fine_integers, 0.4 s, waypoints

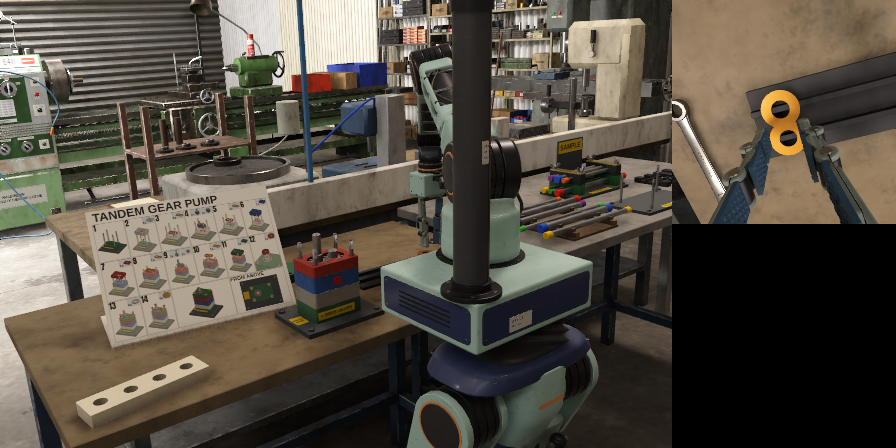R 546 -359 71, 0 0 -100, 3 100 0, 33. Base. Camera -723 800 608, 80 -54 -27, -57 -82 -5
54620,-35873,7097,466,31401,38,3283,0,0,0

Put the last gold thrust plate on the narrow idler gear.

54517,-35726,4777,598,31406,43,5583,11,13,0
